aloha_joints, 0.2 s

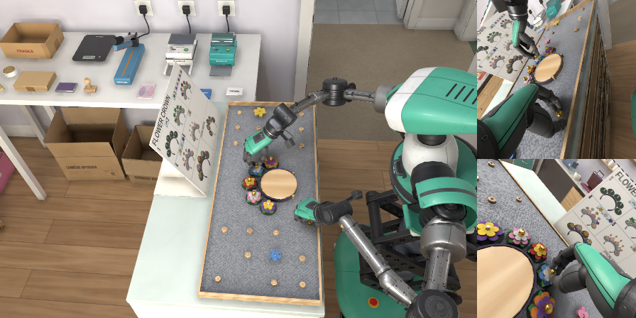R joints 81 34 -59 100 53 -81 36, 593 -62 49, 0 0 -100, 94 35 0, 6, tips 15 36 124, 24 59 125, 6 54 125, -10 43 56, -22 42 51. L joints 107 79 -93 138 85 -55 12, 405 149 25, -1 0 -100, -66 75 1, 22, tips 15 -28 125, 23 -65 126, 6 -65 125, -10 -40 66, -21 -39 60. Torso joints 178. Base. Camera 515 883 1190, 10 -64 -76, -99 -9 -5
[1.863, 1.382, -1.617, 2.405, 1.489, -0.952, 0.208, 0.23, 0.015, -0.028, 0.125, 0.023, -0.065, 0.126, 0.006, -0.065, 0.125, -0.010, -0.040, 0.066, -0.021, -0.039, 0.060, 1.420, 0.588, -1.032, 1.746, 0.927, -1.414, 0.625, 0.06, 0.015, 0.036, 0.124, 0.024, 0.059, 0.125, 0.006, 0.054, 0.125, -0.010, 0.043, 0.056, -0.022, 0.042, 0.051, 0.178, 0.000, 0.000, 0.000]

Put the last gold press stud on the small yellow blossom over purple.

[1.859, 1.381, -1.618, 2.404, 1.485, -0.949, 0.208, 0.23, 0.015, -0.028, 0.124, 0.024, -0.065, 0.126, 0.006, -0.065, 0.125, -0.010, -0.040, 0.066, -0.021, -0.039, 0.060, 1.419, 0.589, -1.033, 1.745, 0.926, -1.413, 0.625, 0.00, 0.017, 0.044, 0.122, 0.022, 0.053, 0.123, 0.005, 0.053, 0.125, -0.010, 0.043, 0.055, -0.021, 0.042, 0.051, 0.178, 0.000, 0.000, 0.000]
